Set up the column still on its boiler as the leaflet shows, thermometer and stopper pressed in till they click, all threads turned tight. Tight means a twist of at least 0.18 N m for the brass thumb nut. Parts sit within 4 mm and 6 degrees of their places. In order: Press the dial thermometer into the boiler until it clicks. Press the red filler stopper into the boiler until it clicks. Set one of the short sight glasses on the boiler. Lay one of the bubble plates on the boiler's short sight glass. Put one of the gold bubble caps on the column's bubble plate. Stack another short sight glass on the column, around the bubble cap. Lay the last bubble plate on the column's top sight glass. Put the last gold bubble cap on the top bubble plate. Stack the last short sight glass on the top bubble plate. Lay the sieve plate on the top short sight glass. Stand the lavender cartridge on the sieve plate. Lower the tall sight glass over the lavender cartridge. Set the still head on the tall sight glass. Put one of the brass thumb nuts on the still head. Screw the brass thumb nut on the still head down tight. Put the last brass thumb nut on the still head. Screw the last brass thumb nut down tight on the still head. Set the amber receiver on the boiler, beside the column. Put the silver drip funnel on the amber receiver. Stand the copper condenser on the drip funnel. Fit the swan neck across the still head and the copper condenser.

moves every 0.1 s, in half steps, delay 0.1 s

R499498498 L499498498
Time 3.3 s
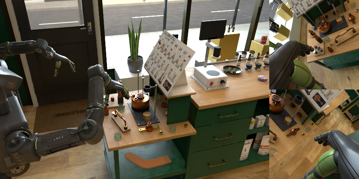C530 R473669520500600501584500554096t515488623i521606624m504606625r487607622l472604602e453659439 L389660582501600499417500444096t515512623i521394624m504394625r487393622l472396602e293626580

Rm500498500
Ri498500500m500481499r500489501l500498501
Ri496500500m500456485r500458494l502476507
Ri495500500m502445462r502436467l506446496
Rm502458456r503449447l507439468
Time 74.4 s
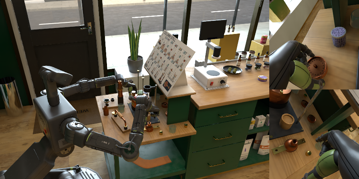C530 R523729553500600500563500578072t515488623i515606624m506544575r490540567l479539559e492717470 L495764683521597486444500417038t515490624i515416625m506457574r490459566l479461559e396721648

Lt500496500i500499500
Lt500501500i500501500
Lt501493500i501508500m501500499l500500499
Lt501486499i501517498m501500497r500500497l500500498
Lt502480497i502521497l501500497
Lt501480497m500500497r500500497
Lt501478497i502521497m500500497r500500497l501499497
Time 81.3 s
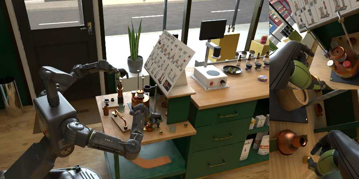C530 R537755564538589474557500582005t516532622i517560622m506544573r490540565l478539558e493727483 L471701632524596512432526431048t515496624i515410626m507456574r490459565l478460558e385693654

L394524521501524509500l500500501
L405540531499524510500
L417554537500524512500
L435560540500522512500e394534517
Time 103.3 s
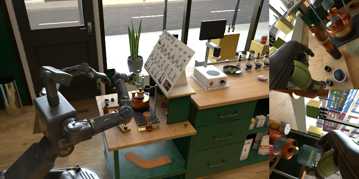C530 R507711638584552515482501598028t515516624i515574625m506545562r490543556l478542551e483710539 L439721646515599507412517457048t515496624i515410626m507456574r490460566l478460559e346707662

R504502499
hold
hold
hold
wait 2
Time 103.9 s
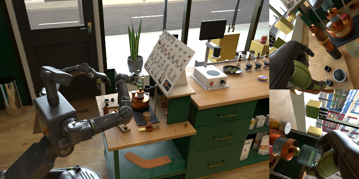C530 R508712639584552515482500598028t515516624i515574625m506545562r490543556l478542551e483711538 L439721646515599507412517457048t515496624i515410626m507456574r490460566l478460559e346707662

R501496494
hold
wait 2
R499500498
R500502500
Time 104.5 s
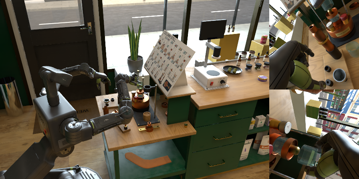C530 R508712639584552515482500598028t515516624i515574625m506545562r490543556l478542551e483711538 L439721646515599507412517457048t515496624i515410626m507456574r490460566l478460559e346707662

R501504502501500502500
R502504499
R501506497
R499508496e502502496
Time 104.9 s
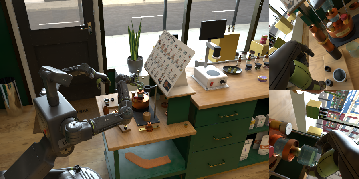C530 R508713639584552516482500598028t515516624i515574625m506545562r490543556l478542551e483712538 L439721646515599507412517457048t515496624i515410626m507456574r490460566l478460559e346707662

R499508496e502502496
R501506497e500504500
R499508498e500504500
R499508498
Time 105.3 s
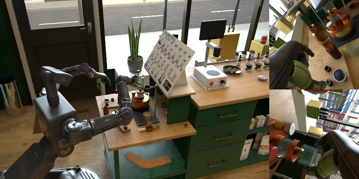C530 R508716639584552516482500598028t515516624i515574625m506545562r490543556l478542551e483713538 L439721646515599507412517457048t515496624i515410626m507456574r490460566l478460559e346707662

R499506498
R498508497
R498508497
R501508497
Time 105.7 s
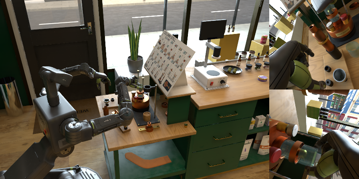C530 R508718639584552516482500598028t515516624i515574625m506545562r490543556l478542551e484714537 L439721646515599507412517457048t515496624i515410626m507456574r490460566l478460559e346707662

R501508497
R501508497
R499508498
R498508497
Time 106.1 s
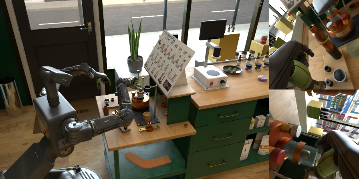C530 R508720639584552516482500598028t514516624i515574625m506545562r490543556l478542551e484715537 L439721646515599507412517457048t515496624i515410626m507456574r490460566l478460559e346707662

R498508497
R501498497500500500500
hold
hold
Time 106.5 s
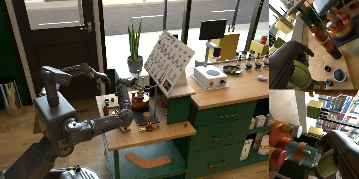C530 R508720639584552516482500598028t514517624i515574625m506545562r490543556l478542551e484715537 L439721646515599507412517457048t515496624i515410626m507456574r490460566l478460559e346707662

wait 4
Rt501516497i502485497
Rt500505499i501495499
Rt500499500i500501500
Rt500497500i500503500
Rt500495500i500505500
Rt501491500i500510500m500499505r500500503l500498503
Rt501495500i500508500m500499506r500499504l500499503
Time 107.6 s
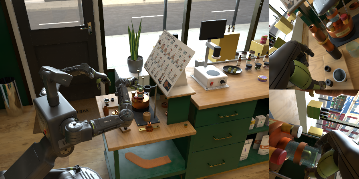C530 R508720639584552516482500598037t514511624i515581625m506544563r490543556l478542551e484715537 L439721646515599507412517457048t515496624i515410626m507456574r490460566l478460559e346707662

Ri500504500m500501507r500498507l501498506
R496496498m500500506r500499504l501499503
R481494493501500504500m500500505r500500504
R462490489500500512500t500501500m500499504r500500502l500500502
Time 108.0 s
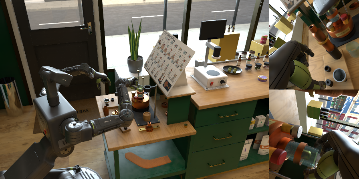C530 R507720639583553516482500598041t515508624i515585625m506544572r490541562l479540556e484715537 L439721646515599507412517457048t515496624i515410626m507456574r490460566l478460559e346707662

R445488481500502519500r500500502
R437486472501502523500r500500502
R441486453501504528500l500500502
R455488434502508532500r500499501
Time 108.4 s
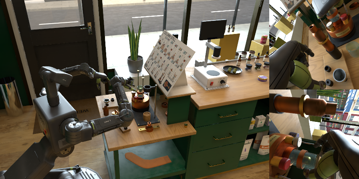C530 R494718633574566515483496599040t515509624i515585625m506543574r490541565l478540558e484716536 L439721646515599507412517457048t515496624i515410626m507456574r490460566l478460559e346707662

R475492418501510535500r500499501
R495496408501512535500
R511498400501516535500
R519500397503516534500
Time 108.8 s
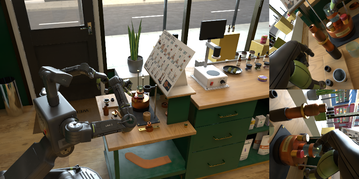C530 R491718614556582511494491599040t515509624i515585625m506543574r490540566l478540560e489720526 L439721646515599507412517457048t515496624i515410626m507456574r490460566l478460559e346707662

R526500393503516534500e527518416
R531502389503518534500e522520412
R532502388506518534500e515524409
R534504387507518533500
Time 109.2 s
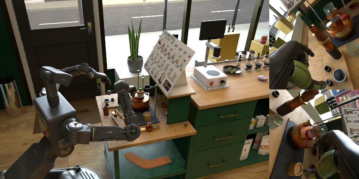C530 R496719591536593509508487599040t515509624i515585625m506543574r490540566l478540560e494724507 L439721646515599507412517457048t515496624i515410626m507456574r490460566l478460559e346707662

R534504387509518532500
R534504387509518532500
R532504396510516530500
R528502410509514525500
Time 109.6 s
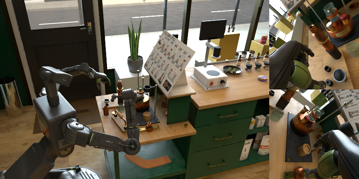C530 R502721569516598513524483596040t515509624i515585625m506543574r490540566l478540560e493730486 L439721646515599507412517457048t515496624i515410626m507456574r490460566l478460559e346707662

R522502428506512520500
R516500447504508514500
R508500471503506508500
hold
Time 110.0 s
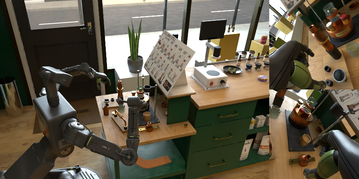C530 R505721557506598517532482593040t515509624i515585625m506543574r490540566l478540560e490732474 L439721646515599507412517457048t515496624i515410626m507456574r490460566l478460559e346707662

R499498498
hold
hold
B499505495
B496515486
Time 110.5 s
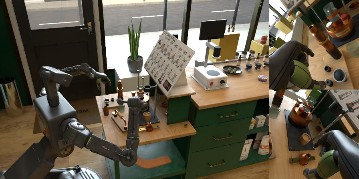C530 R505721557506598517532483593040t515509624i515585625m506543574r490540566l478540560e489731474 L440721646515599507411517457048t515496624i515410626m507456574r490460566l478460559e346707663

B494526475
R492494505 B492537465
B491546457
B489554449
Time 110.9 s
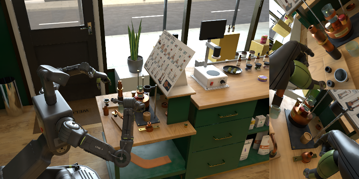C530 R497721554507598516540483590040t515509624i515585625m506543574r490540566l478540560e472731474 L439721649516599506408517464048t515496624i515410626m507456574r490460566l478460559e347707676

B489558444
B488563439
B488565438
B487567437
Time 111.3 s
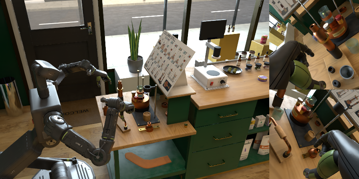C530 R481721552510598515555482582040t515509624i515585625m506543574r490540566l478540560e440731477 L440721655516599503403517480048t515496624i515410626m507456574r490460566l478460559e355707698

B488565439
B489562441
B489557446
B490549454
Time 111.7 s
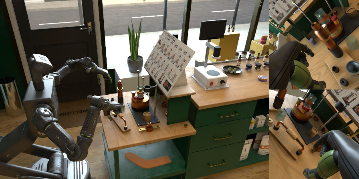C530 R462721553512598512569483571040t515509624i515585625m506543574r490540566l478540560e411731486 L441721662517599500401517498048t515496624i515410626m507456574r490460566l478460559e364707718

B492541460
B494531470
B495521480
B497511490
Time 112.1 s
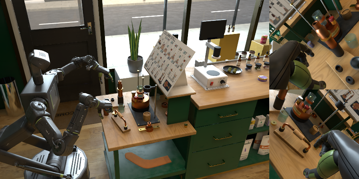C530 R452721556513598511576483563040t515509624i515585625m506543574r490540566l478540560e395731492 L442721666517599498402517509048t515496624i515410626m507456574r490460566l478460559e372707728

B498505494
B495510489
B490520479
B485531469
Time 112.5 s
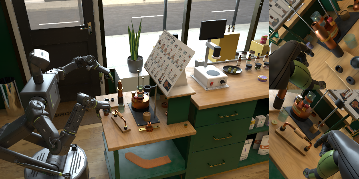C530 R450722554513598511577483561040t515509624i515585625m506543574r490540566l478540560e392731494 L443721665517599498402517511048t515496624i515410626m507456574r490460566l478460559e373707730

B482539460
B479547452
B477554445
B475558441
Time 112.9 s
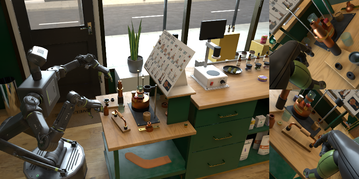C530 R435721557515598509584483552040t515509624i515585625m506543574r490540566l478540560e371731503 L441721668516599496404517522048t515496624i515410626m507456574r490460566l478460559e378707740

B474561438
B473563436
B474562437
B474559440
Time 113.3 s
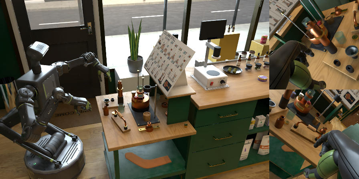C530 R410721566516598506593482533040t515509624i515585625m506543574r490540566l478540560e332731528 L438721673515599493411517542048t515496624i515410626m507456574r490460566l478460559e395707757

B476555444
B478549450
B481542456
B485534465
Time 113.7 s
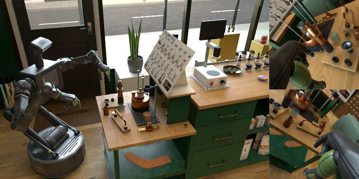C530 R392721576517598503597483518040t515509624i515585625m506543574r490540566l478540560e310731550 L437721677514599490419517556048t515496624i515410626m507456574r490460566l478460559e407707767

B489525474
B493515484
B497507493
B499506495
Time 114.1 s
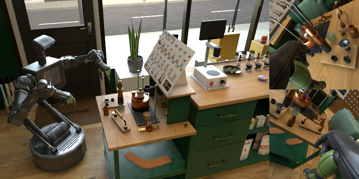C530 R385721581517598502598483511040t515509624i515585625m506543574r490540566l478540560e303731559 L437721678513599489423517561048t515496624i515410626m507456574r490460566l478460559e412707769

B500514488
B501525478
B501536470
B501545462
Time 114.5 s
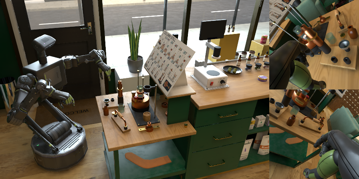C530 R384721583518598502598482506040t515509624i515585625m506543574r490540566l478540560e301731567 L440721678513599489426517565048t515496624i515410626m507456574r490460566l478460559e421707772

B502552455
B503557450
B504563446
B504566443
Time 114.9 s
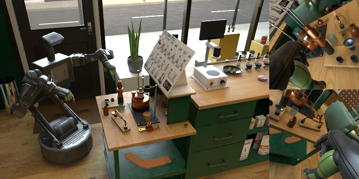C530 R381721593518598499598482493040t515509624i515585625m506543574r490540566l478540560e297731590 L450721680511599487435517574048t515496624i515410626m507456574r490460566l478460559e446707775

B504567441
B504567442
B503566443
B503563445
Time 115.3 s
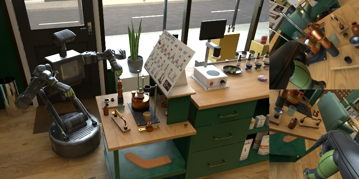C530 R380721606517598496595482476040t515509624i515585625m506543574r490540566l478540560e296731618 L463721679509599486449517584048t515496624i515410626m507456574r490460566l478460559e475707773

B503558450
B503553455
B502544462
B501536468
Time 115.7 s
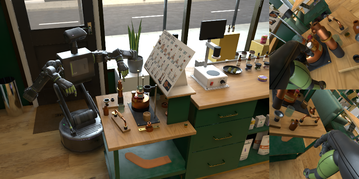C530 R381721617516598493591483462040t515509624i515585625m506543574r490540566l478540560e300731639 L474721678506599484462517591048t515496624i515410626m507456574r490460566l478460559e498707769

B501526477
B500517486
B500507494
hold
